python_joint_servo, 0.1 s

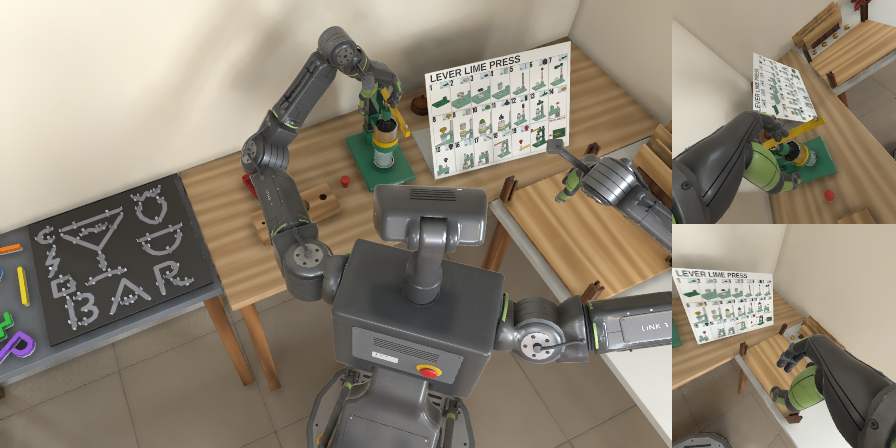R joints 148 68 -96 130 102 -95 87, 341 -232 361, 9 24 -97, 94 -34 1, 30, tips 15 24 124, 24 70 125, 7 69 125, -10 41 66, -22 39 60. L joints 85 40 -40 88 84 -102 0, 509 203 317, -4 2 -100, -70 71 5, 58, tips 15 -10 124, 24 -83 125, 6 -83 125, -10 -40 63, -22 -39 58. Torso joints 334. Base. Camera -470 -24 1309, 53 19 -83, 30 -95 -3
right.servo_j([2.589, 1.178, -1.682, 2.266, 1.777, -1.650, 1.517])
right.gripper.move(0.030)
right.move_thumb(0.015, 0.024, 0.124)
right.move_index(0.024, 0.070, 0.125)
right.move_middle(0.007, 0.069, 0.125)
right.move_ring(-0.010, 0.041, 0.066)
right.move_little(-0.022, 0.039, 0.060)
left.servo_j([1.488, 0.695, -0.704, 1.543, 1.475, -1.777, -0.005])
left.gripper.move(0.058)
left.move_thumb(0.015, -0.010, 0.124)
left.move_index(0.024, -0.083, 0.125)
left.move_middle(0.006, -0.083, 0.125)
left.move_ring(-0.010, -0.040, 0.063)
left.move_little(-0.022, -0.039, 0.058)
torso.move(0.334)
base.move(0.000, 0.000, 0.000)

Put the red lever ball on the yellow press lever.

right.servo_j([2.587, 1.177, -1.684, 2.264, 1.774, -1.648, 1.516])
right.move_middle(0.006, 0.069, 0.125)
right.move_little(-0.021, 0.039, 0.060)
left.servo_j([1.379, 0.848, -0.654, 1.807, 1.465, -1.752, 0.223])
left.move_ring(-0.010, -0.040, 0.065)
left.move_little(-0.021, -0.039, 0.059)
